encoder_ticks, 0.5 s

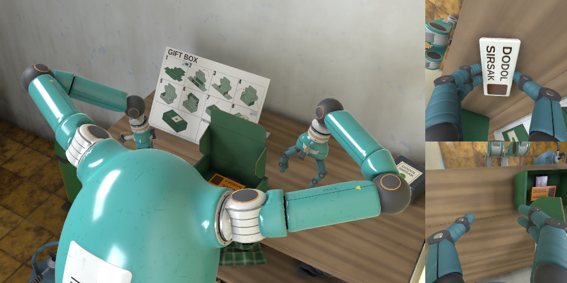R joints 102 86 -65 115 115 -87 -34, 423 -229 940, -14 21 -97, 4 98 20, 77, tips 0 -47 146, 12 46 147, -12 46 147. L joints 87 96 -81 131 84 -58 -91, 382 288 778, 6 -14 -99, 85 52 -2, 51, tips 0 37 145, 12 -31 146, -12 -30 147. Torso joints 394. Base. Camera -673 -600 2032, 65 39 -65, 52 -86 0
3210,3026,1313,3358,3358,1056,1659,77,0,-47,146,12,46,147,-12,46,147,3032,3143,1124,3543,3002,1389,1010,51,0,37,145,12,-31,146,-12,-30,147,394,0,0,2048

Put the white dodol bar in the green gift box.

3210,3026,1313,3357,3358,1056,1658,77,0,-48,146,12,47,147,-12,47,147,3111,3170,1198,3593,3095,1293,1088,36,0,30,144,12,-25,145,-12,-23,145,395,0,0,2048
